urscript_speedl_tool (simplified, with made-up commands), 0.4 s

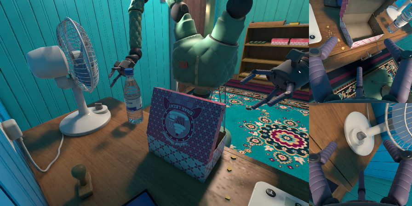R -229 278 768, -43 49 -76, -24 -87 -43, 102. L 283 223 417, -86 49 -17, -49 -67 56, 102. Camera 401, -3 46 89, 100 7 0

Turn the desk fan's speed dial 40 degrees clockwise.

halt
